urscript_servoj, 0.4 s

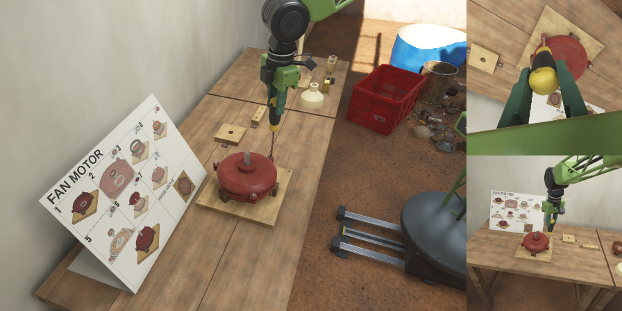R joints 0 39 79 0 61 168, 960 -7 244, 0 0 -100, -20 98 0, 32. Torso joints 580. Base. Camera 1228 705 728, -16 -74 -65, -98 21 0
servoj([0.0077, 0.6862, 1.3829, 0.0013, 1.0697, 2.9318])
rq_move(176)
set_torso([0.580])
set_base([0.000, 0.000, 0.0000])

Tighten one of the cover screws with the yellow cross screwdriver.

servoj([0.0052, 0.6761, 1.3582, 0.0016, 1.1055, 2.8477])
rq_move(255)
